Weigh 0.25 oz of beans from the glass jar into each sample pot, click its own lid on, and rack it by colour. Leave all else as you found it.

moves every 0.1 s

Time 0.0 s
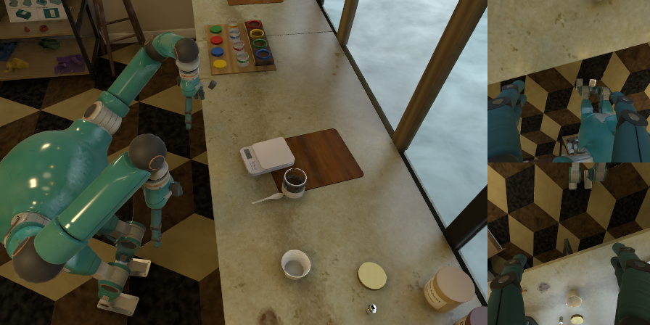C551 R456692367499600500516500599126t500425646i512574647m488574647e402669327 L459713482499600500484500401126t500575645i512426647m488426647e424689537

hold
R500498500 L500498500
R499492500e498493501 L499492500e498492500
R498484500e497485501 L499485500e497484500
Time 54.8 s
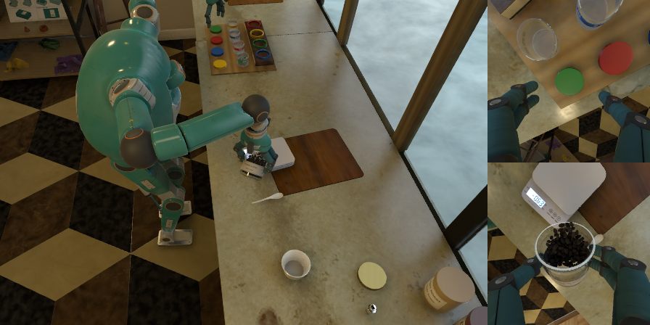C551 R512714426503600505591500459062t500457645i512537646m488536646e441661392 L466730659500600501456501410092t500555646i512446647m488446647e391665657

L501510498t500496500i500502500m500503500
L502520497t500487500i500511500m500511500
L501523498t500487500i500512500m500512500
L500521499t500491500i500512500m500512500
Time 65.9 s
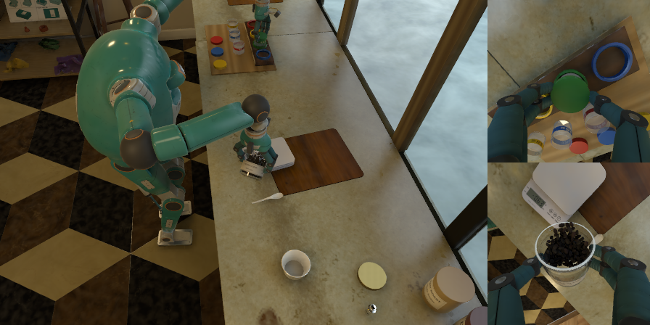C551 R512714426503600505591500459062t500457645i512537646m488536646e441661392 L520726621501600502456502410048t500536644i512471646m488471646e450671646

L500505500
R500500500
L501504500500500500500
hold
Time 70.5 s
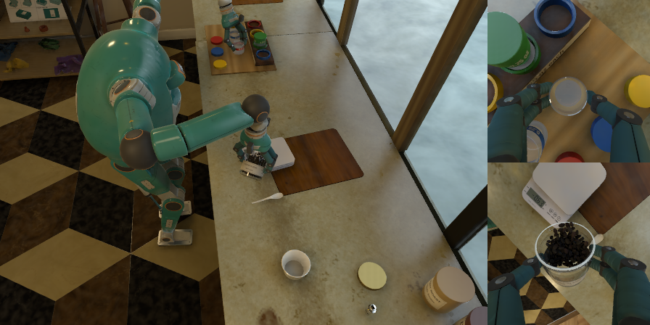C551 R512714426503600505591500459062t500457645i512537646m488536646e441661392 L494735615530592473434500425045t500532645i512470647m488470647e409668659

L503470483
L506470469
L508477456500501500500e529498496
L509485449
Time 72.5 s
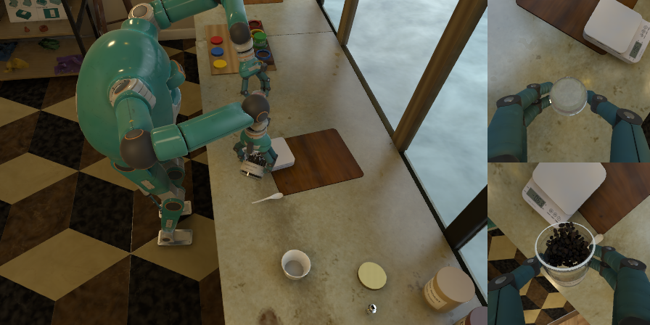C551 R512714425503600505591500459062t500457645i512537646m488536646e441661392 L515721507529592472430500429045t500532645i512470647m488470647e482667596

L509500445
L510500445
L510501445500501499500
L509502446
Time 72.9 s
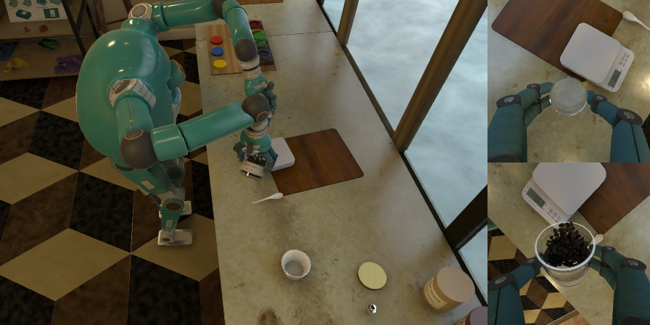C551 R512714426503600505591500459062t500457645i512537646m488536646e441661392 L520721483528592472429500430045t500532645i512470647m488470647e483669571

L509505447499501500500
L509508449
L508515459
L506519471
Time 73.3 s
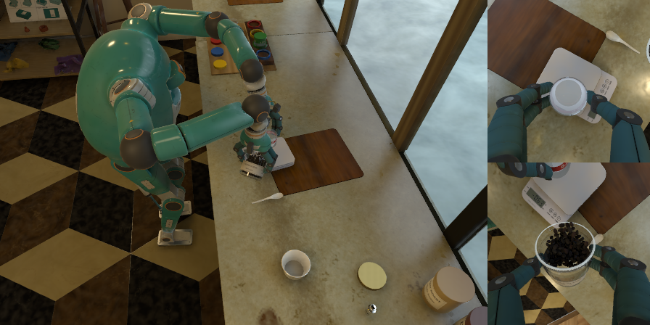C551 R512714425503600505591500459062t500457645i512537646m488536646e441661392 L524725462527592471428499430045t500532645i512470647m488470647e477674547

L504519485500501499500
L502515494
L501509499
hold
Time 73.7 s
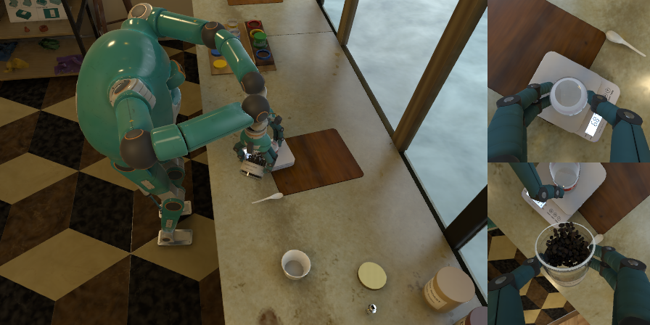C551 R512714426503600505591500459062t500457645i512537646m488536646e441661392 L525731458528591471428500431045t500532645i512470646m488470646e475678541

hold
hold
Lt500491498i500506499m500506499
Lt500497500i500502500m500502500
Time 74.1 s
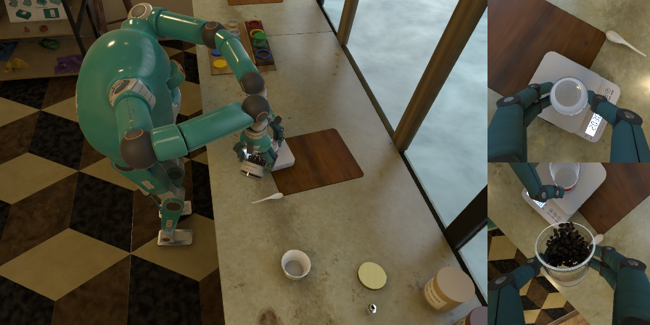C551 R512714425503600505591500459062t500457645i512537646m488536646e441661392 L525731457528591471428500431045t500532645i512470646m488470646e475678541

Lt500501500i500499500m500499500
Lt500502500i500498500m500498500
L500501501t500503500i500497500m500497500
Lt500504500i500496500m500496500
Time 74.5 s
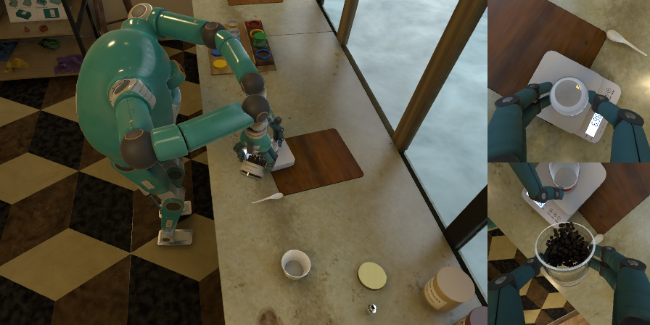C551 R512714425503600505591500459062t500457645i512537646m488536646e441661392 L525732458528591471427500431049t500534646i512468646m488468646e475679541

Lt500511500i500488500m500488500
Lt500513500i500486500m500486500
hold
hold
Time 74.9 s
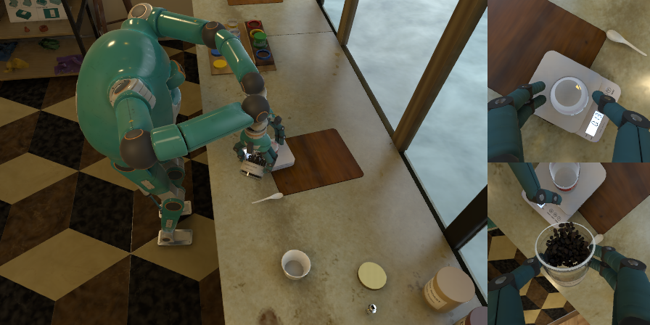C551 R512714425503600505591500459062t500457645i512537646m488536646e441661392 L525731458528591471428500431074t500546646i512455647m488456647e475679542

hold
hold
hold
L500499500
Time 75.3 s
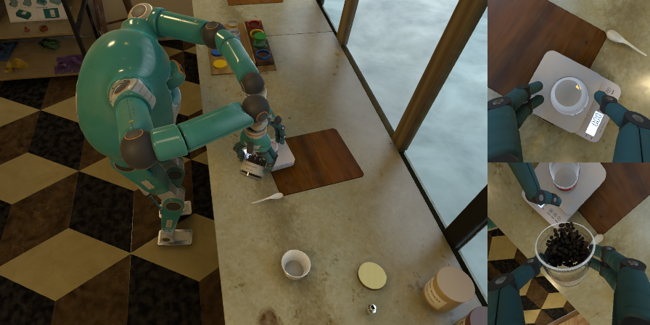C551 R512714425503600505591500459062t500457645i512537646m488536646e441661392 L525731458528591471428500431078t500548646i512453646m488454646e475679542

L500497500
L500492500
L500488500
L500484500
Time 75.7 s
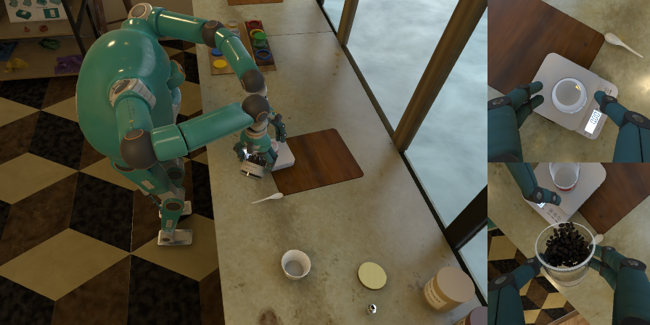C551 R512714425503600505591500459062t500457645i512537646m488536646e441661392 L525728458528591471428500431078t500548646i512453646m488454646e475677541

L499482501
L495480505498500498500
R500500502 L490480510496500497500
R503500509499500501500 L485486517495500495500
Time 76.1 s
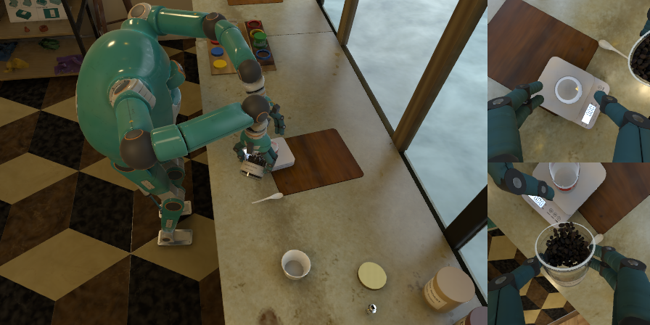C551 R512714426503600505591500459062t500457645i512537646m488536646e441661392 L523720460530590468428500431078t500548646i512453646m488454646e477672547

R507500516497500502500 L480493522494500494500
R510501522495500503500e522486514 L478498525493500494500
R513504529493500504500e530482521 L477500525493500494500
R514505530492500504500e533482525 L478503522493500495500e505492536
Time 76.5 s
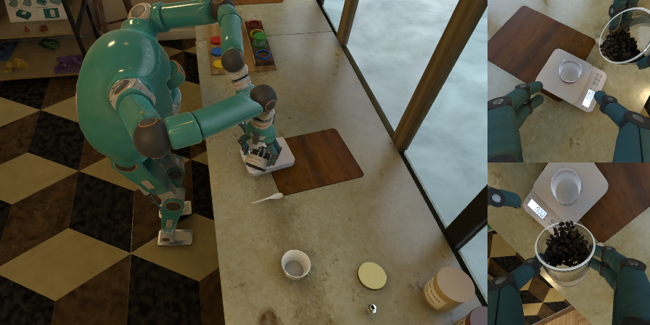C551 R516715435499600498591501459062t500457645i512537646m488536646e451655398 L514718470539583460428501430078t500548646i512453646m488454646e482667567

R511506524492500504500 L482506517495501496500
R507505515494500502500 L488505510497501497500
R503503506 L494503504
hold
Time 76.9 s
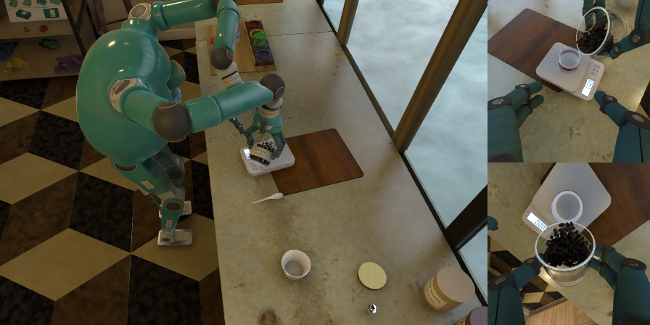C551 R519718442495599489591500459062t500457645i512537646m488536646e460652405 L509720475543579455428500431078t500548646i512453646m488454646e483665575

hold
hold
hold
hold
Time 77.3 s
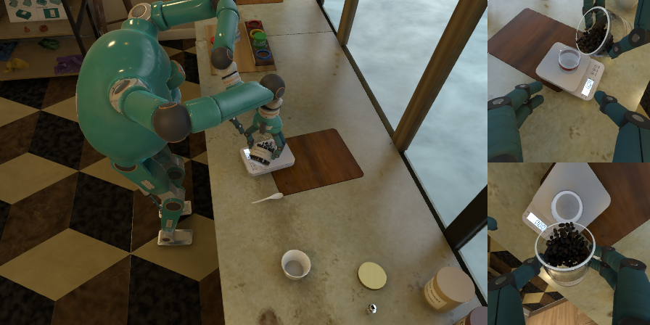C551 R519717442495599490591500459062t500457645i512537646m488536646e459652405 L509720475543579456428500431078t500548646i512453646m488454646e483665575

L501500500
hold
hold
hold
R503500505494499503500
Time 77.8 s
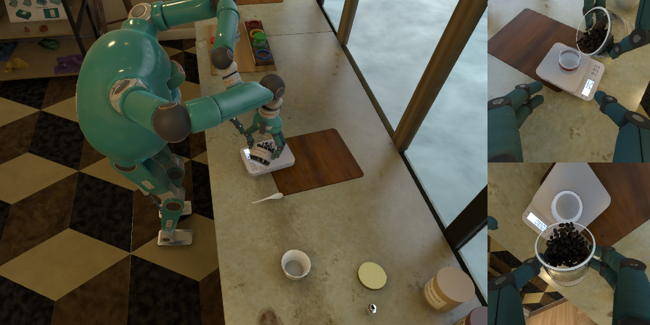C551 R519717442495599490591500459062t500457645i512537646m488536646e459652405 L509720475543579456428500431078t500548646i512453646m488454646e483665575

R506500510489498506500
R507499510486499508500
R504498506486500507500 L501500501
R502498504486500507500
